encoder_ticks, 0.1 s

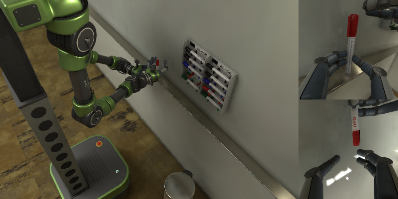R joints -23 -11 89 -109 -30 22, 576 -36 161, 82 57 -1, -57 82 2, 40, tips 0 -29 146, 12 30 147, -12 28 146. L joints -4 11 42 102 -75 -39, 583 9 49, 82 -57 0, -57 -82 0, 9, tips 0 17 144, 12 -10 146, -12 -10 146. Torso joints 705. Base. Camera -117 -976 1153, 36 56 -75, 83 -56 -2
1783,1925,3061,811,1702,2303,40,0,-29,146,12,30,147,-12,28,146,2000,2174,2524,3209,1200,1604,9,0,17,144,12,-10,146,-12,-10,146,705,0,0,2048

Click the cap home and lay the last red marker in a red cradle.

1792,1874,3141,948,1710,2184,40,0,-29,146,12,29,147,-12,28,146,1991,2125,2637,3169,1247,1635,0,0,1,138,12,3,140,-12,3,140,706,0,0,2048
